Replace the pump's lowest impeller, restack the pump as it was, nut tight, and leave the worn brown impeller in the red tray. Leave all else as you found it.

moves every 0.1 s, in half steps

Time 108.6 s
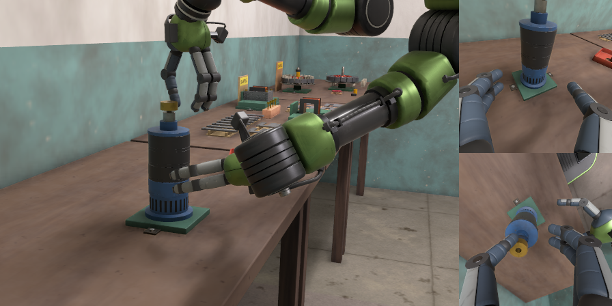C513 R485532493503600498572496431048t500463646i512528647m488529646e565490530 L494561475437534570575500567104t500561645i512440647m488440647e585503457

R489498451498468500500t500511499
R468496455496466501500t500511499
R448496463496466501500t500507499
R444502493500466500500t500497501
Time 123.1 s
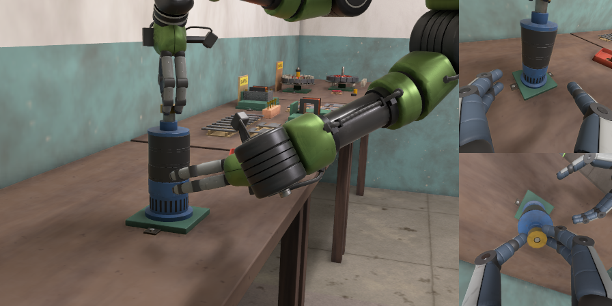C513 R475534495502600496531496405025t500479645i512519646m488523647e553481526 L494561474437534570575500567104t500561645i512440647m488440647e585503457

Rt500497500i500503500m500504500
Rt500487500i500514500m500510500
Rt500485501i500515500
Rt500490501
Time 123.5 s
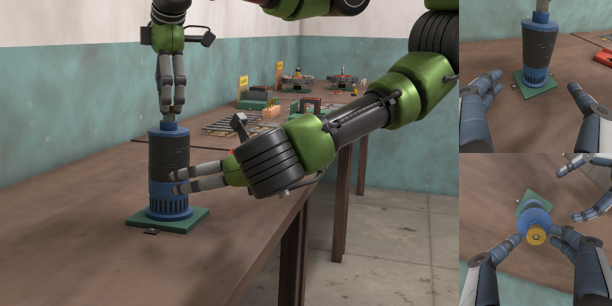C513 R474533495501600496531496405048t500466645i512531646m488532647e553481526 L493561474437534570575500567104t500561645i512440647m488440647e585503457

Rt500497500i500505500
Rt500501500i500500501
hold
R502496500i500499500
R502490500
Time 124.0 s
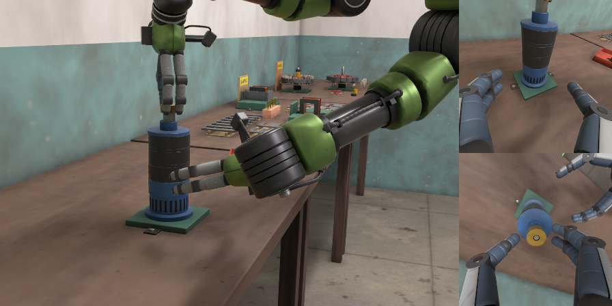C513 R475533495501600496531496405050t500466645i512534647m488533647e553481526 L493561474437534570575500567104t500561645i512440647m488440647e585503457

R502480502
R505466505500498500500
R507454507500496500500t500496500i500504500m500504500
R513450517500488500500t500490500i500510500m500510500
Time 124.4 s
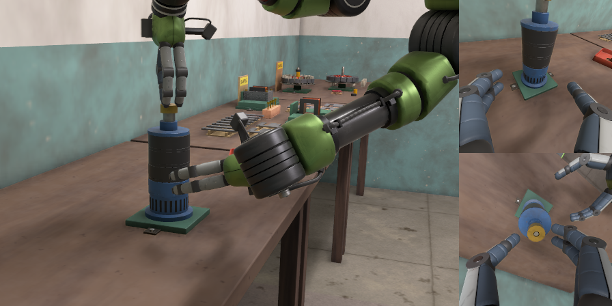C513 R475529495501600496531495405051t500466645i512534646m488534647e553481526 L493561474437534570575500567104t500561645i512440647m488440647e585503457

R519454526500480500500
R527468538500470500500
R534480547500464500500
R536488554500458500500
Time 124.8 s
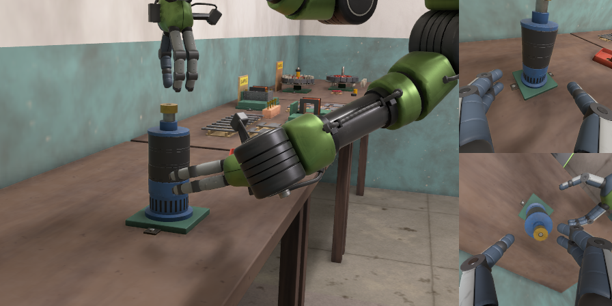C513 R478524500502600496544495410069t500457645i512543646m488543647e557485530 L493561474437534570575500567104t500561645i512440647m488440647e585503457

R540494557500456500500
R542496557500454500500
R541496559500454500500
R541496559500452502500
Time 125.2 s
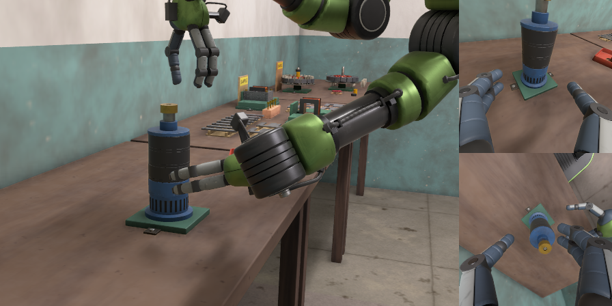C513 R484523508503600496564495423069t500456645i512543646m488543647e566492537 L493561474437534570575500567104t500561645i512440647m488440647e585503457

R540498557500454502500
R537498552502458500500
R532498545502464500500
R526498534500472500500
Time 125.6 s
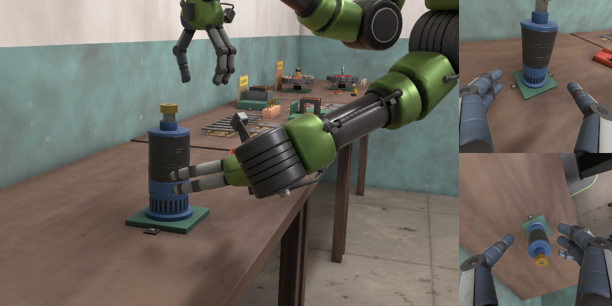C513 R489523517504600497580496441069t500456645i512543646m488543647e574497543 L493561474437534570575500567104t500561645i512440647m488440647e585503457

R518498524500480500500
R511498514
hold
hold
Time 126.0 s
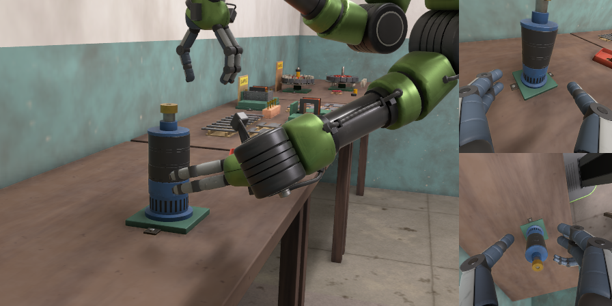C513 R491523520504600498585496448069t500456645i512543646m488543647e577499545 L493561474437534570575500567104t500561645i512440647m488440647e585503457

hold
hold
hold
hold
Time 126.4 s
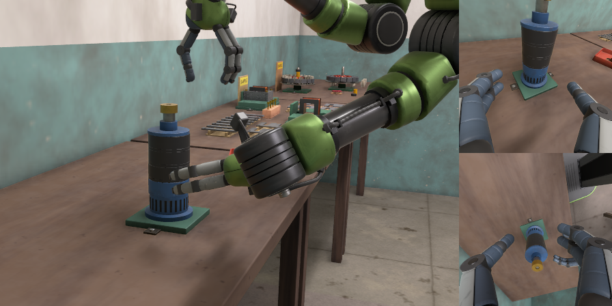C513 R491523520504600498585495448069t500456645i512543646m488543647e577499545 L493561474437534570575500567104t500561645i512440647m488440647e585503457

hold
hold
hold
hold
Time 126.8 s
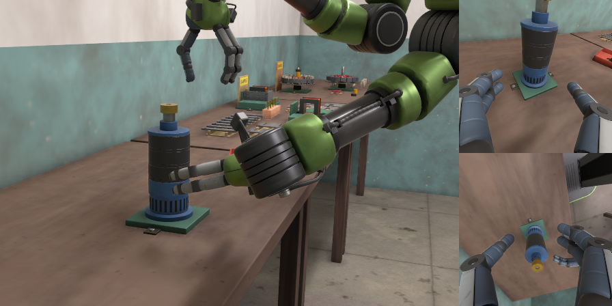C513 R492523520504600498585495448069t500456645i512543646m488543647e577499545 L493561474437534570575500567104t500561645i512440647m488440647e585503457

done
